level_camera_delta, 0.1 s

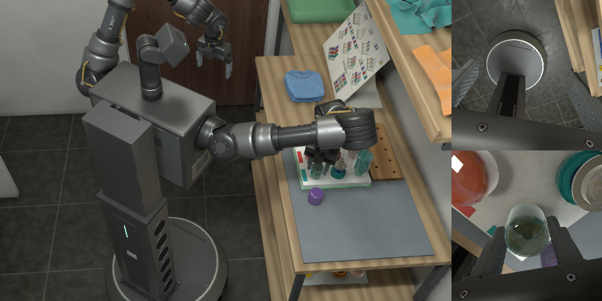R 361 1390 1095, 0 100 0, 90 0 -44, 48. L -16 1172 1376, 0 100 0, 85 0 -52, 110. Base. Camera 1458, 2 76 64, 100 -2 0

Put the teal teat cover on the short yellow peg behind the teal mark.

R500500500500499500520 B500500500
